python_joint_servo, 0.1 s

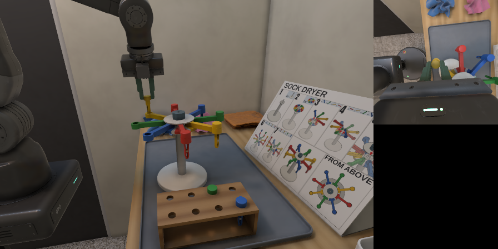R joints -10 13 96 21 69 -87, 430 82 266, 0 34 -94, 100 0 0, 21. Torso joints 473. Base. Camera 461 -539 396, 13 92 -36, 99 -16 -4
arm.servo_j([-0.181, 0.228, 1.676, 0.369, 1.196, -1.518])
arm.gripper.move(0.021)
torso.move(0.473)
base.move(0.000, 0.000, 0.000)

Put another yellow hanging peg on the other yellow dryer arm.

arm.servo_j([-0.181, 0.261, 1.713, 0.379, 1.130, -1.546])
arm.gripper.move(0.000)
